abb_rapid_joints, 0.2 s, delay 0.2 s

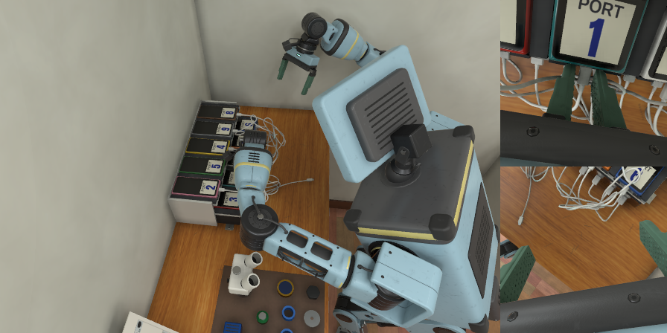R joints 133 51 -66 80 107 -102 -33, 569 -302 304, 15 40 -90, 94 -34 0, 110. L joints 128 8 -94 74 89 -88 85, 589 9 92, 13 4 -99, 33 -94 0, 19. Torso joints 337. Base. Camera 181 655 1125, 33 -53 -78, -88 -47 -5
T_ROB_R: MoveAbsJ [132.6,50.8,-66.1,79.9,107.4,-102.1,-32.8], vmax, fine, tool0;
T_ROB_R: g_MoveTo 109.7;
T_ROB_L: MoveAbsJ [128.0,8.0,-94.1,73.9,89.0,-87.7,85.3], vmax, fine, tool0;
T_ROB_L: g_MoveTo 18.5;
Set_torso [337.4];
Set_base [0.0,0.0,0.0];

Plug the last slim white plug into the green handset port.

T_ROB_R: MoveAbsJ [132.6,50.9,-66.0,80.0,107.4,-102.1,-32.8], vmax, fine, tool0;
T_ROB_L: MoveAbsJ [129.3,7.9,-93.2,74.3,89.4,-88.9,85.5], vmax, fine, tool0;
T_ROB_L: g_MoveTo 17.8;
